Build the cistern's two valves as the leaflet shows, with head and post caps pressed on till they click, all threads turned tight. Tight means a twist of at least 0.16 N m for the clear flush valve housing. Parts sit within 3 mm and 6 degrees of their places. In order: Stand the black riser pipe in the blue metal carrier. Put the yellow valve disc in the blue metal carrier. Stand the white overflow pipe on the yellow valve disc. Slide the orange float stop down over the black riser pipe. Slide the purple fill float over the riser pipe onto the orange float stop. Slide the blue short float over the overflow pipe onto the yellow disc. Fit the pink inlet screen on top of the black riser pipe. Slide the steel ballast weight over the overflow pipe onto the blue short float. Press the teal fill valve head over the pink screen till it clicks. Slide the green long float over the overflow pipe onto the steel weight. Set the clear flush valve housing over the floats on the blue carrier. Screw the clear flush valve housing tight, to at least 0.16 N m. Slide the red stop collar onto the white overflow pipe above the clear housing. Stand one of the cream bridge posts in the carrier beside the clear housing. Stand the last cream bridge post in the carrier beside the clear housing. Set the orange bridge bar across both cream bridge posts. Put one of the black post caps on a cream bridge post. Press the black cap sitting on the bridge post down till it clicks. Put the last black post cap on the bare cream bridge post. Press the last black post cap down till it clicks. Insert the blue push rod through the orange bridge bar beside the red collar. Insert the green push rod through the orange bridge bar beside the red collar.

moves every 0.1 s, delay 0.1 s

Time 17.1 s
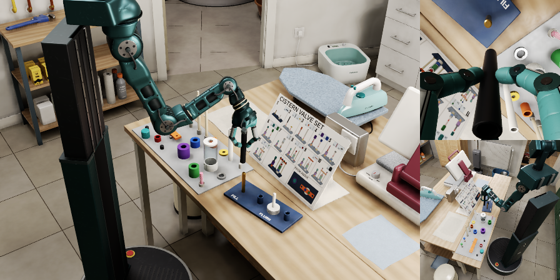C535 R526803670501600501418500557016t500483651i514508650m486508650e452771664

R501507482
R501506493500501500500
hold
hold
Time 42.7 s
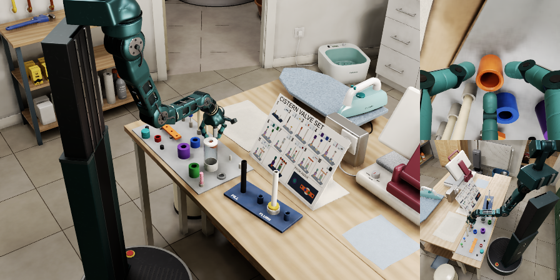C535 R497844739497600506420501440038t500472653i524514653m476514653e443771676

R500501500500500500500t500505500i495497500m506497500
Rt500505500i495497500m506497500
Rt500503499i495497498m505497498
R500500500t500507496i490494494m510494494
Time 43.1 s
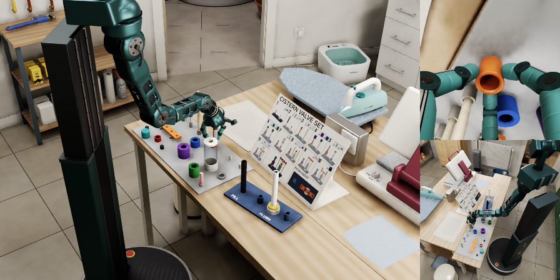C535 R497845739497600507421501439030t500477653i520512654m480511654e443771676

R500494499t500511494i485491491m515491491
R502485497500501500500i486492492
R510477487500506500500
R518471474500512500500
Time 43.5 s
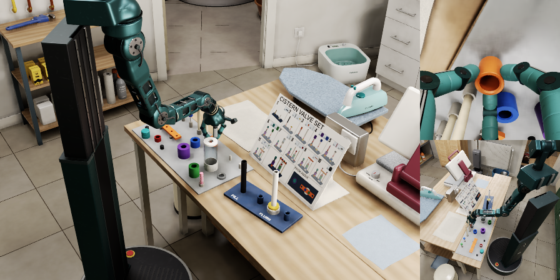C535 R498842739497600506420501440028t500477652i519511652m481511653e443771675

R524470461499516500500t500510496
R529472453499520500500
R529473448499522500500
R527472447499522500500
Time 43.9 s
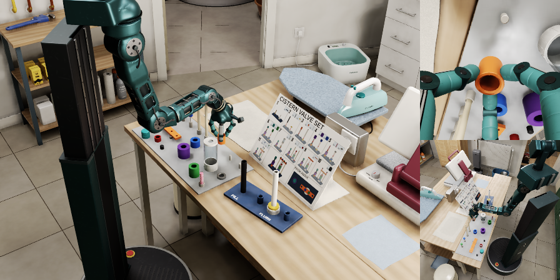C535 R508830723499600507409501460028t500477652i519511652m481511653e442773670

R524472446499521500500
R522472445499522500500
R520472444499522500500
R518472442499522500500
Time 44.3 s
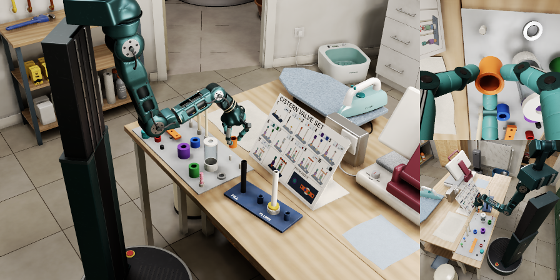C535 R518817699501600507400501492028t500477652i519511652m481511652e442773665

R515472442500522500500
R512474443500521500500
R509478447499519500500
R506484454499517500500
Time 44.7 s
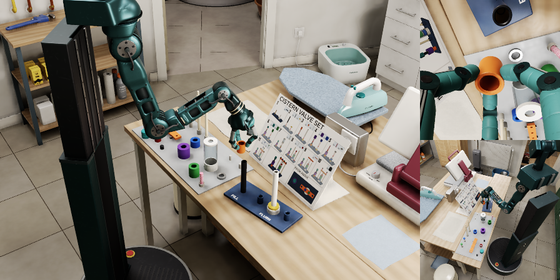C535 R525805674503600507403501524028t500477652i519511652m481511652e446773661

R504497471499511500500
R502509488
R500509497
R500504500
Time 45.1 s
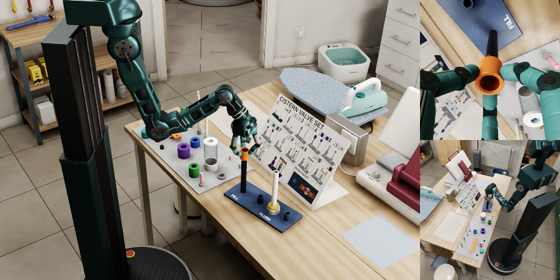C535 R526803660504600506408501540028t500477652i519511652m481511652e448772659

hold
hold
R500502501t500509496i488493494m513492493
R500505501t500508498i490494496m511494495
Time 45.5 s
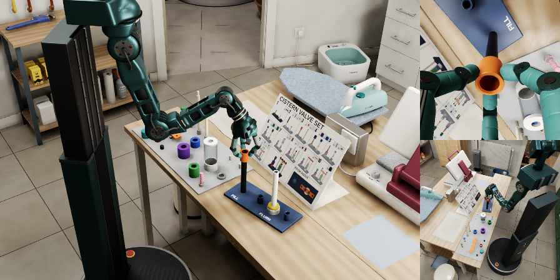C535 R526804660504600506408501540028t500477652i519511652m481511652e447773659

R499508501t500506498i491494497m509494496
R499511500i492495497m508495496
R500520500t500505498i493495497m507495497
R500528500i493495497m507496497
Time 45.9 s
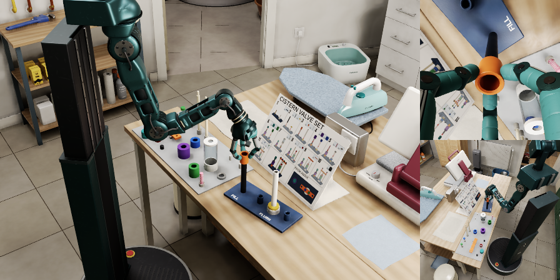C535 R526808661504600505408501540028t500477652i520511653m481511653e446773659

R500532500501501499500i494496497
R500532499502501496500i494496497
R499530499504500491500t500504498i494496497m506496497
R497526499508500486500i494496497
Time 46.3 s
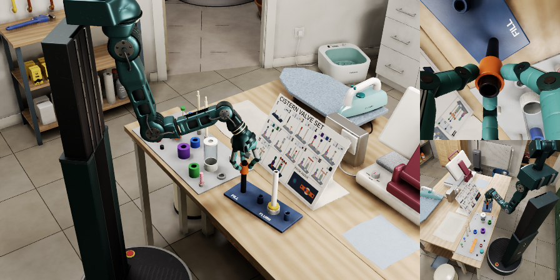C535 R526821660506600507409503541029t500477652i520511653m481511653e442774658

R496523498511500484500
R497522498512500483500i495496498
R498521499512500483500
R498521499511500485500t500504499i497497500m505497498
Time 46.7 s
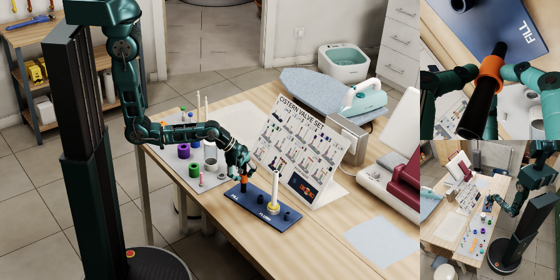C535 R525832660527594521411516542029t500476652i519511652m480511653e428775657

R499523499507500490500i497497500
R500526499503501495500t500505498i496497499m505496497
R501521500i497497499m505496498
R500513500500500499500i497497499m505496498
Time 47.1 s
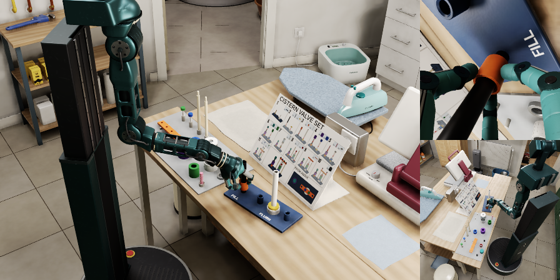C535 R525842660541586530414525545030t500475653i520511652m480512653e424775657

R500506500i497497499
Ri497497500m505496498
Ri497497499m506495497
Ri497496499m507495497
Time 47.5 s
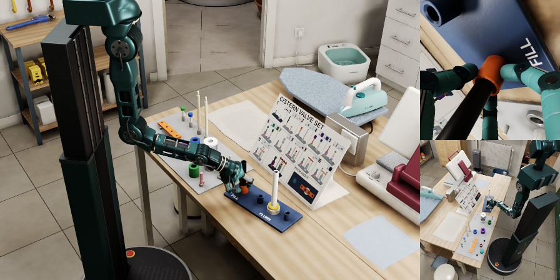C535 R525844660542586530414526545031t500475653i520511652m480512653e425775657

Rt500504499i497497500m505496498
Rt500501499i499499500m502499499
Rt500499500i501500500m499500500
Rt500499500i501501500m499501500
Rt500498500i502501500m498501500
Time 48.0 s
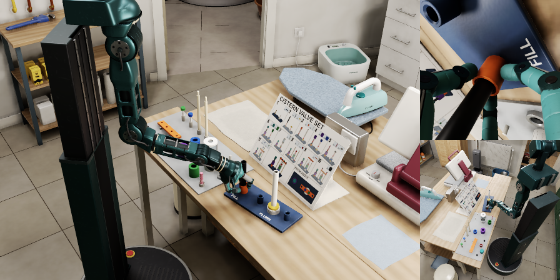C535 R525845660542586530414526545032t500474653i520512652m479512653e425775657

Rt500498500i503501500m498501500
Rt500495499i505503500m494503499
Rt500496500
Rm497502500
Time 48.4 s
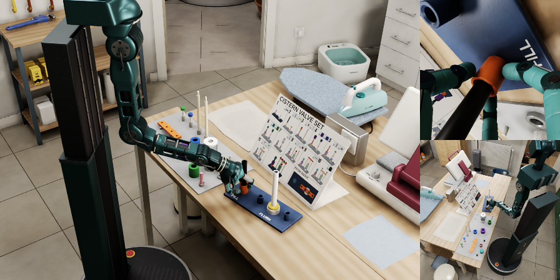C535 R525845660541586530414526545038t500471653i523513652m476514653e425775657

hold
R501499500i501501501
R500493500
R500484500
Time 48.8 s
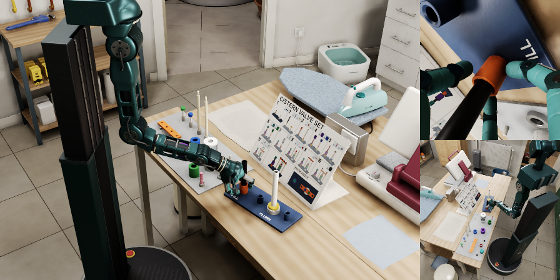C535 R525845660542586530414526545045t500469653i526515652m473516653e425775657

R500469500
R499456502500499500500t500498500i502501500m498501500
R496449513498497501500t500493500i507504500m493504500
R493449527496495502500t500490500i509505500m491505500
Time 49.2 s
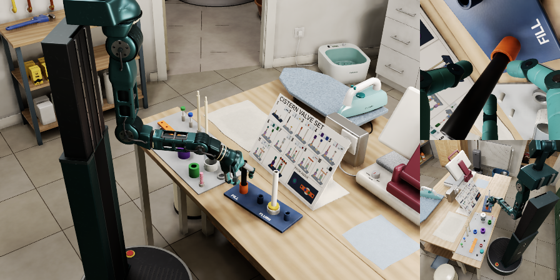C535 R525829661541586530414526544048t500468653i528516653m472516653e422775657

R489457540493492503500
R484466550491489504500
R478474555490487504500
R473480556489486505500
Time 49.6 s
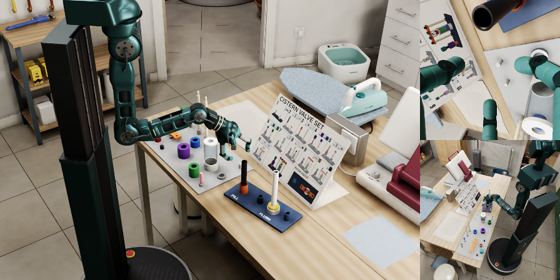C535 R519812679534591525408526529066t500458653i535520653m464521653e420775655

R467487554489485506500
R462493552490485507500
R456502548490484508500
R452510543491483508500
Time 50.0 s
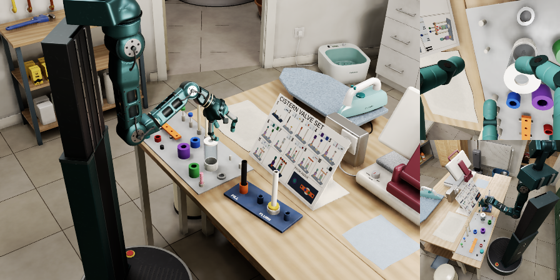C535 R503807702521597515402521505066t500458653i536521653m464521653e424775655

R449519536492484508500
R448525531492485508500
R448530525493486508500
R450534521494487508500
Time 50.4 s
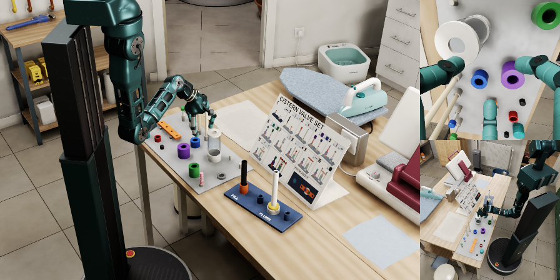C535 R481815717509599505402510480066t500458653i536521653m464521653e426775655

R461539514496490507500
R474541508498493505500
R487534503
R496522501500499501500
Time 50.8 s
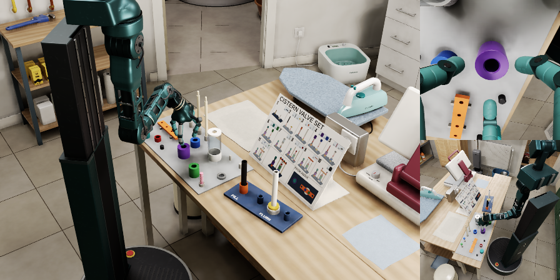C535 R466831722501600500405501468066t500458653i536521653m464521653e426775655

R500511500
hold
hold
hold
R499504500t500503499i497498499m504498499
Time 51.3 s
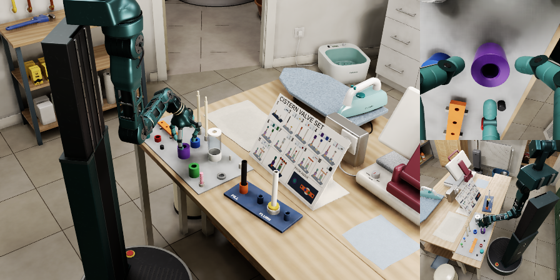C535 R466835722500600500405500468066t500458653i536521653m464521653e426775655

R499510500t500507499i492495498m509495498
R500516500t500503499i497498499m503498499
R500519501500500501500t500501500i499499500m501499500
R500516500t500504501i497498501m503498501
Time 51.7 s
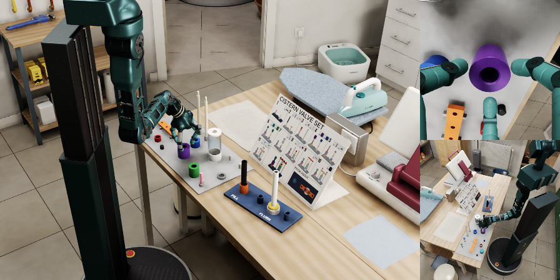C535 R466839722500600500405500467055t500463652i531518652m470518652e426775655

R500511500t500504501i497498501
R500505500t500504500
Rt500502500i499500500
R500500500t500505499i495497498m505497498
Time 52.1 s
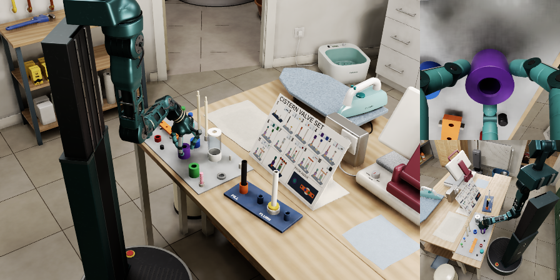C535 R465845722499600500405499467051t500466653i529517653m471517653e426775656

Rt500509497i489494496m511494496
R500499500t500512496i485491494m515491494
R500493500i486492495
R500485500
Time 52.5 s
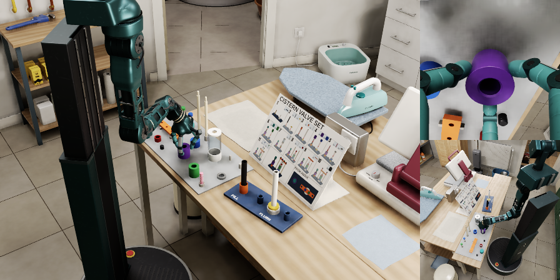C535 R465844722499600500405499467048t500468652i528516652m472516652e426775656

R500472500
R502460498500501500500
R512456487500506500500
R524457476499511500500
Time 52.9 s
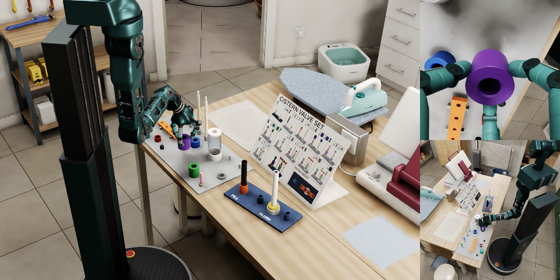C535 R466830722500600501405500469047t500468652i528516652m472516652e425775655

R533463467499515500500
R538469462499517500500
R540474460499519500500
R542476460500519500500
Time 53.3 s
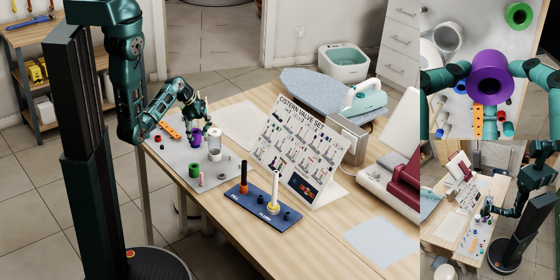C535 R481815706499600500400499492047t500468652i528516652m472516652e425775654

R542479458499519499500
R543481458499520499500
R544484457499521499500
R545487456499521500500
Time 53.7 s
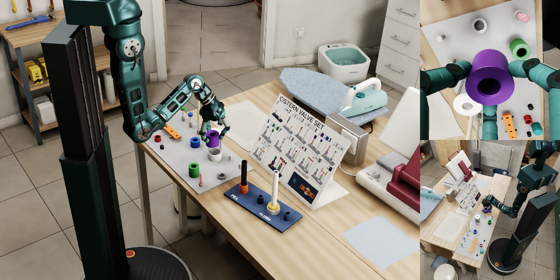C535 R499806688500600501402499521047t500468652i528516652m473516652e430775659

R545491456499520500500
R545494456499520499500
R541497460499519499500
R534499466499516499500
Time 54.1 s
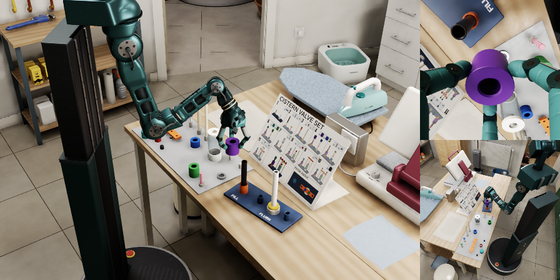C535 R518802669500600501413499550047t500468652i528516652m473516652e443773662

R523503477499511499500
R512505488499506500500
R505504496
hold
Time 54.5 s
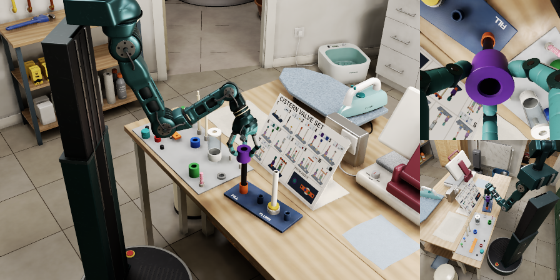C535 R526803660499600500421499561047t500468652i528516652m473516652e452771661

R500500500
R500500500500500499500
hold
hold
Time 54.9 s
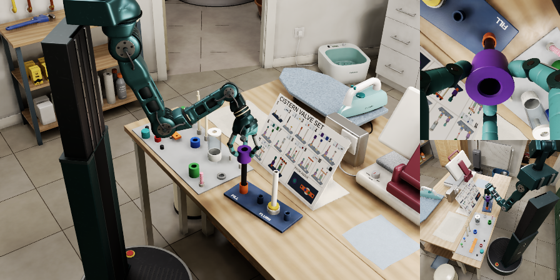C535 R526804660500600500421500561047t500468652i528516652m473516652e452771661

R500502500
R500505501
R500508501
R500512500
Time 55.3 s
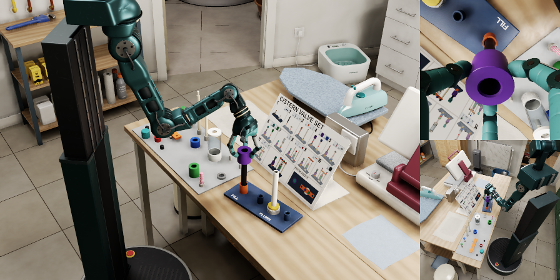C535 R526805661500600500421500561047t500468652i528516652m473516652e452771661

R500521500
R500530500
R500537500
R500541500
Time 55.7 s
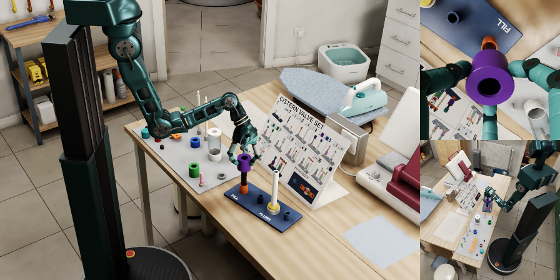C535 R526816661500600500421500561047t500468652i528516652m473516652e449772661

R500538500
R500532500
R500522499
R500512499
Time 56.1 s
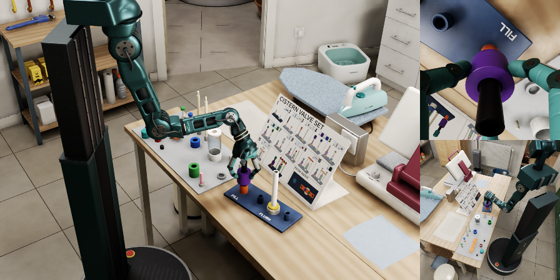C535 R526831661500600500421500561047t500468652i528516652m473516652e448772660

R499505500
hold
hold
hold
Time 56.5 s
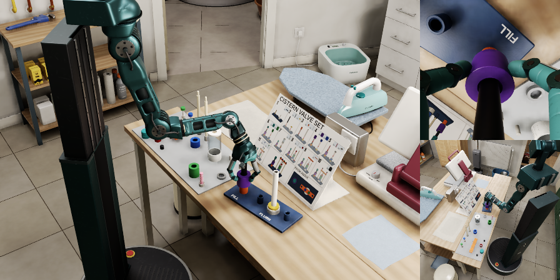C535 R526833661500600500421500561047t500468652i528516652m473516652e447773660

hold
Rt500508498i490494497m511495497
Rt500503499i496498499m504498499
Rt500499500i501500500m499500500
Rt500499500i501501500m499501500
Rt500498500i502501500m499501500
Rt500498500i502501500m498501500
Rt500495500i504502500m495503500
hold
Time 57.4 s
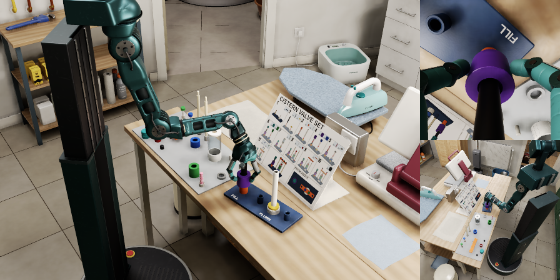C535 R526833661500600500421500561054t500464652i531518652m470517652e447773660

Ri503502500
hold
R501499500
R501493500
R500485500
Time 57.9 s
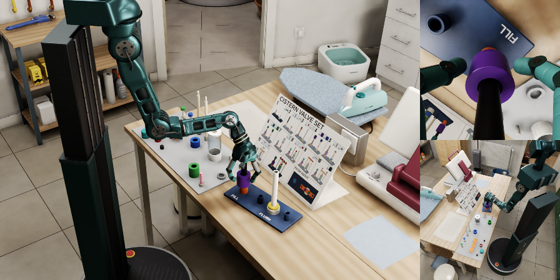C535 R526833661500600500421500561062t500461652i534520652m466520652e447773660

R500471500
R499459502t500502500i498499500m502499500
R493453511500498500500i497498499m504498499
R486456522500496500500t500506499i492495498m508495498
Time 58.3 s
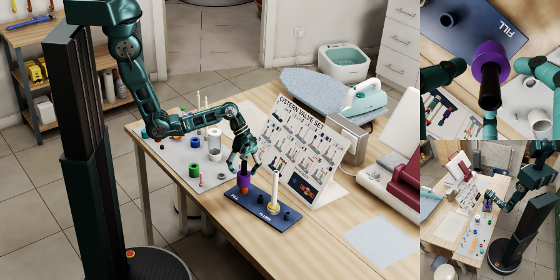C535 R526821661501600500421501561062t500461652i534520652m466520652e448772660

R477468537500494501500t500501500i499499500m501499500
R470482548500493501500t500505499i495497499m505497499
R467490553500492501500t500498500i503502501m497502501
R466493554500492501500
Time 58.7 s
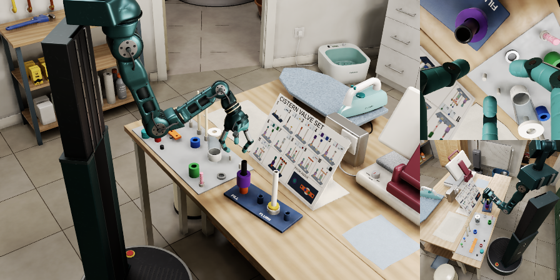C535 R517807676501600500416501555052t500465652i529517651m471517652e444773663

R466497554500492501500t500497501
R467500554501492501500
R467503554501491501500
R467505554500491500500
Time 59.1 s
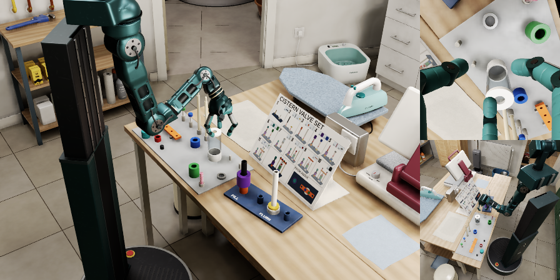C535 R503805699501600500410501544057t500463652i532518652m469518652e440773668

R467508554500492500500
R467511554501492501500
R467514553501492501500
R469518550500492501500
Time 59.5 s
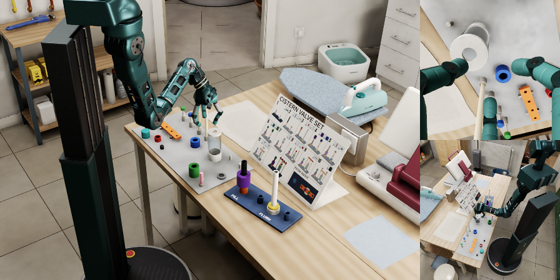C535 R488808723501600500405501532057t500463653i532518652m468518652e438772676

R476532538501494501500
R485546524501496500500
R493551511
R499546503
